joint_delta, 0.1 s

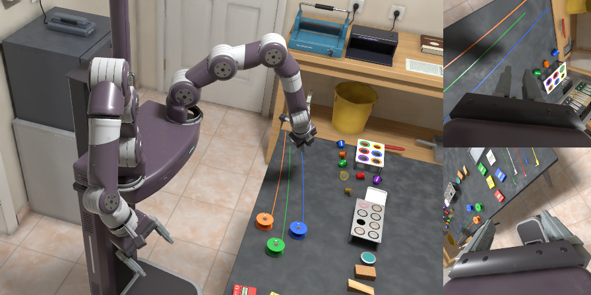R joints 64 8 17 121 44 47 101, 290 -398 1106, 43 27 -86, -24 -88 -40, 94. L joints 24 47 10 102 -85 25 27, 445 461 945, 9 50 -86, 48 73 48, 25. Torso joints 792. Base. Camera 722 -1111 2082, -29 74 -60, 90 42 8

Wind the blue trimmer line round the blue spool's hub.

R500500500500500500500500 L503533519476383510423498 B500500500
